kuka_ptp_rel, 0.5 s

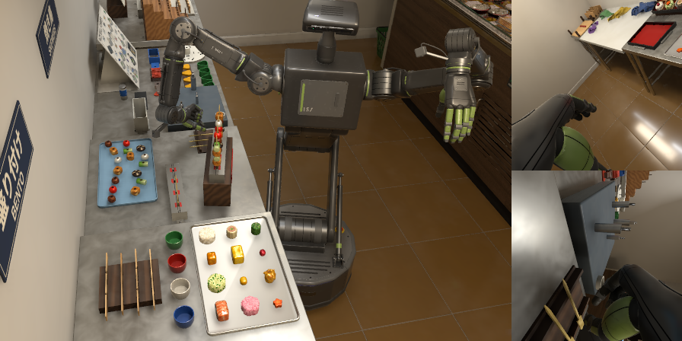R joints 7 124 -71 115 126 -83 123, 11 -444 59, -21 73 -66, -96 -28 0, 6, tips 15 32 124, 15 62 125, 6 44 74, -9 41 65, -22 39 60. L joints 132 51 -87 85 93 -97 35, 480 290 431, 0 0 -100, -100 0 0, 96, tips 15 12 123, 21 -106 124, 4 -106 125, -13 -107 122, -28 -104 102. Torso joints 344. Base. Camera 1628 -174 1161, -78 -3 -63, -6 100 3

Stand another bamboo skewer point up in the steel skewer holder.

R: PTP_REL {A1 -0.73, A2 -2.54, A3 0.00, A4 -1.00, A5 -0.82, A6 1.19, A7 1.03}
R: GRIP(6.7)
